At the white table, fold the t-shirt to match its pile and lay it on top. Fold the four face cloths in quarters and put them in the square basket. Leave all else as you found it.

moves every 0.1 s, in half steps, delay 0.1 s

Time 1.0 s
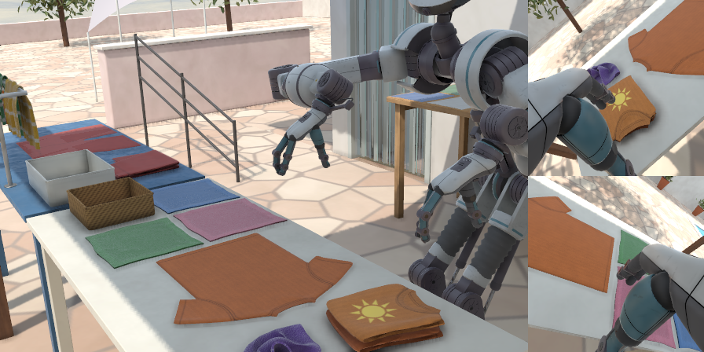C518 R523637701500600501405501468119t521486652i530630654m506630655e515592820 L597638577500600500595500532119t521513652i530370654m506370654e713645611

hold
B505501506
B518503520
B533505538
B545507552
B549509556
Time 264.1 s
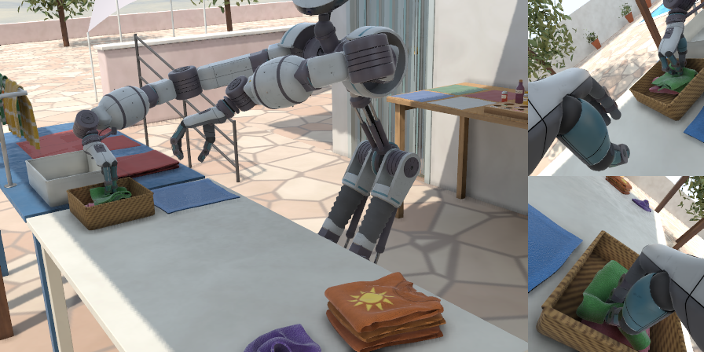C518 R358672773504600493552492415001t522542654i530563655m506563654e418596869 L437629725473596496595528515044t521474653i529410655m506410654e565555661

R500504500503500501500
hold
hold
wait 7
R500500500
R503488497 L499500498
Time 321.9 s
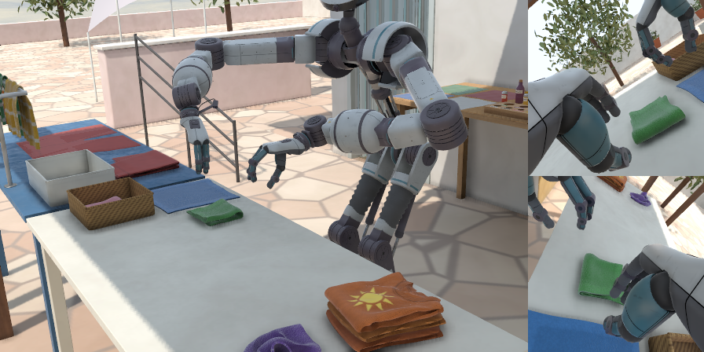C518 R440654761500600502531502405032t521532653i530584655m506584654e442575895 L495659747450581470569559542056t521480653i530404655m506404655e627612698

R510526420498466501500 L551540570486500523500e511564526
R513530421498468501500 L543546571487500521500e497572529
R513528423497470499500 L532550567487500521500e489574531
R513530434497474499500 L523552555488500518500e486568534
R514528440498478501500 L513552547489500515500e485560532
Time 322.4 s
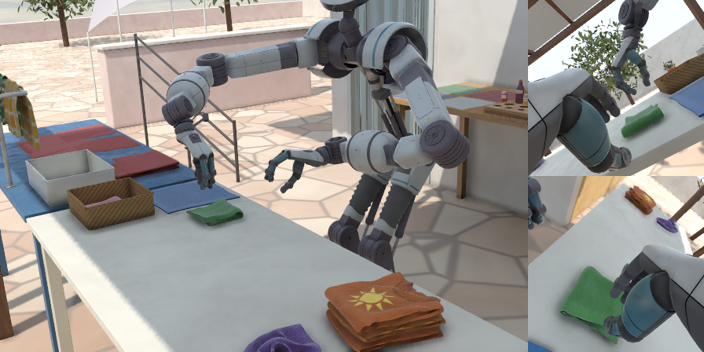C518 R444662741501600500556500417032t521532653i530584655m506584654e446587870 L504670763435565461556576534056t521480653i530404655m506404655e627629705

R515528448498482501500 L506554536490500513500e484554530
R518530454497486499500 L503558529492500512500e486548528
R515530459497488499500 L500556522493500509500e487542525
R512524467498490501500 L496550517494500507500e487534521
R508516482 L498532512
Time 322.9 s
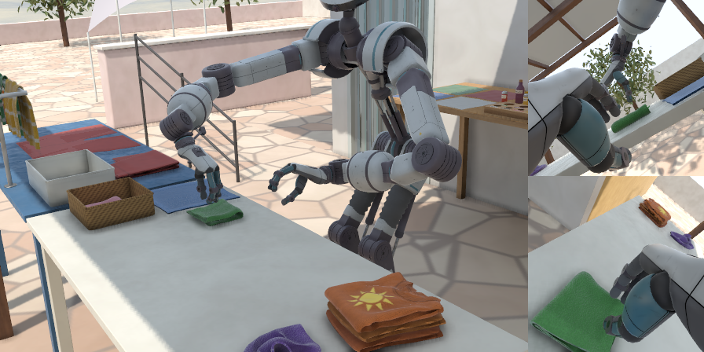C518 R448669730501600499566498425032t521532653i530584655m506584654e453595854 L504683770429556457548583529056t521480653i530404655m506404655e623642712

L500510504501500502500
hold
L500500500
hold
R497508499
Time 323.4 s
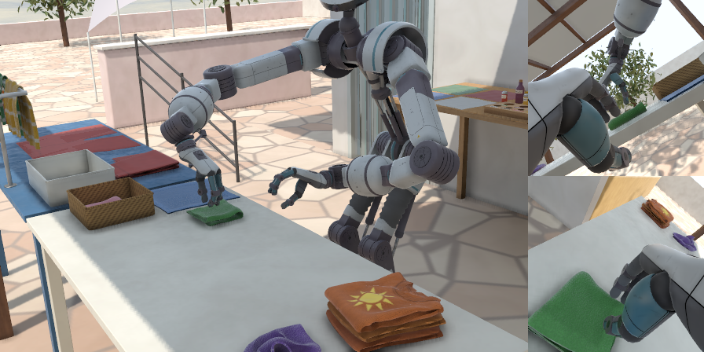C518 R448669730501600499566499425032t521532653i530584655m506584654e453595853 L504684770429556457548583529056t521480653i530404655m506404655e623642713

R494518500
R494526500
R494528502
R496532502
R498530501
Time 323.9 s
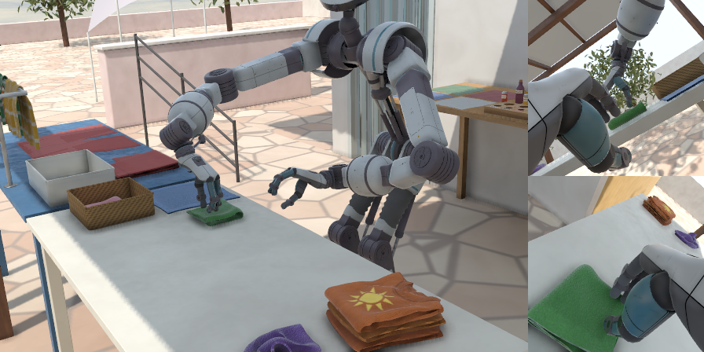C518 R446677730501600499566498425032t521532653i530584655m506584654e455599852 L504684770429556457548583529056t521480653i530404655m506404655e623642713

R502526499
R502522499
hold
R500506500
Re499496498
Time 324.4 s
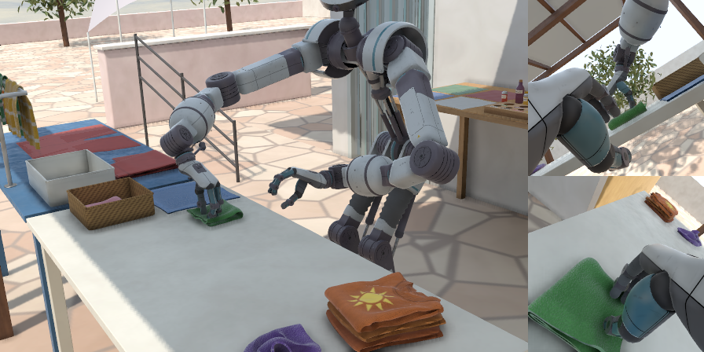C518 R447680730501600499566498425032t521532653i530584655m506584654e456602852 L504684770429556457548583529056t521480653i530404655m506404655e623642713

Rm500501501
R500504500
hold
hold
R501504502500506500500
R502504506500514500500
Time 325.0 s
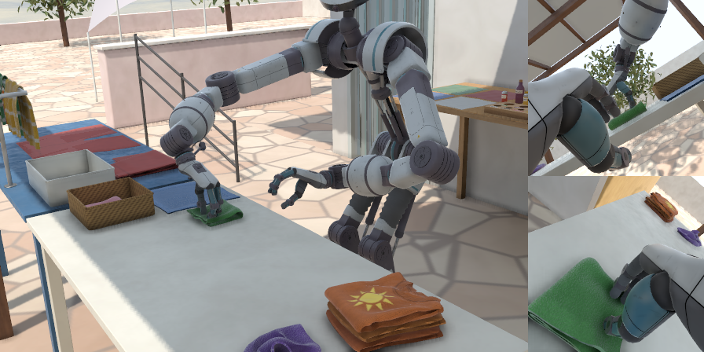C518 R447680730501600499565499424032t521532653i530584655m506584654e455601852 L504684770429556457548583529056t521480653i530404655m506404655e623643713

R505504507499518498500m500502501
R506504508499520498500
R506506510500522500500
R507504512500524500500e483482533
R507504512499526498500m501500500e483476533
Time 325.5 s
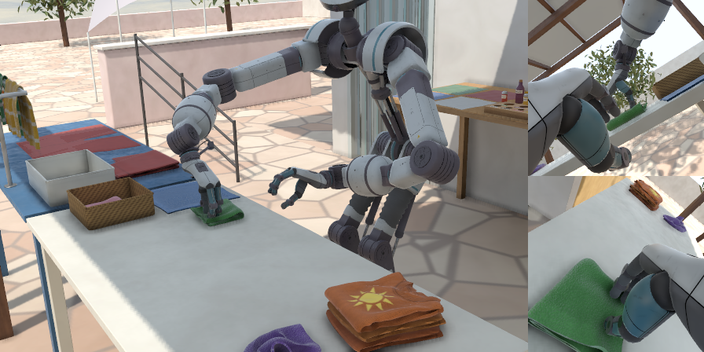C518 R448680732500600498549498413032t520532653i530584655m506585655e451598860 L504684770429556457548583529056t521480653i530404655m506404655e623642713

R508504514499528498500t502499500
R509506516502528499500i500500499
R509504516502530499500m500499499
R510506518500532500500t502499500
R511504517500532500500
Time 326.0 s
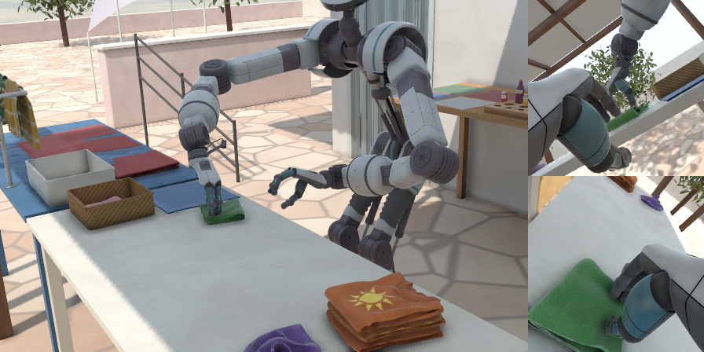C518 R450680736500600498520498402032t521532653i530584654m506585654e447589867 L504684770429556457548583529056t521480653i530404655m506404655e623642713

R513504521500532500500t501502500i500501500e490440508
R513504521499534498500t501506499i500498500m500498500e493436505
R514504522501534497500t501510498i500495499m500496499
R516504522502534499500t501509498i500494499
R516506524502534499500t501504499i500497499
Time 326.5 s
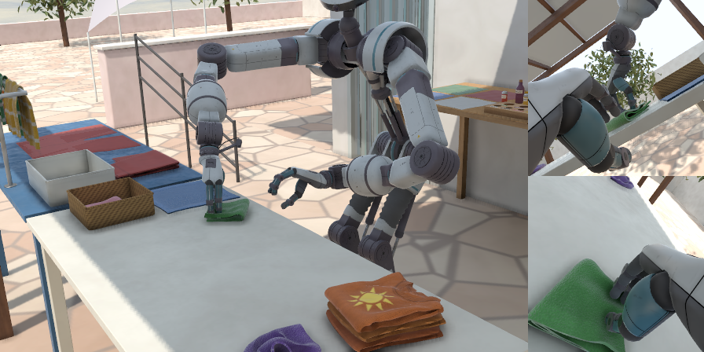C518 R454680741500600498489498401019t522542651i530580653m506582653e446575869 L504684770429556457548583529056t521480653i530404655m506404655e623642713

R516504524500534500500t500499500i500499500e495508519
R516504524500534500500t500497502i500501501m500499501e495520519
R516502524500534500500t500496502i500502501m500500501e496526521
R519506525502534499500t500496501e497528519
R519504525502534499500t500498501i500500501m500498500e498528516
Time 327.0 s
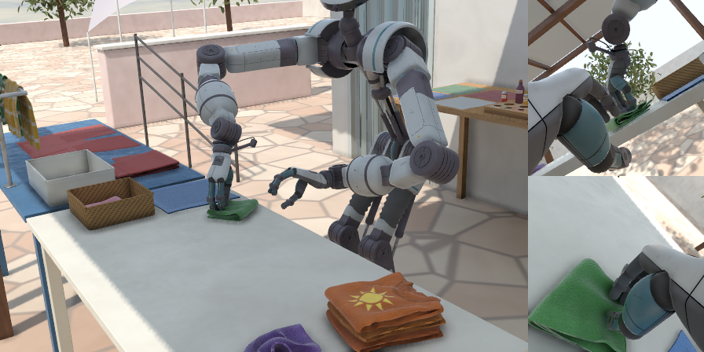C518 R458680746499600498461498408023t521539652i530582654m506582654e444580875 L504684770429556457548583529056t521480653i530404655m506404655e623642713

R519506525500534500500t500498501e498526512
R520504526500534500500e500520506
R520504526500534500500e501518502
R520504526502530499500i500499500m499498500
R522508526502524499500t500499500
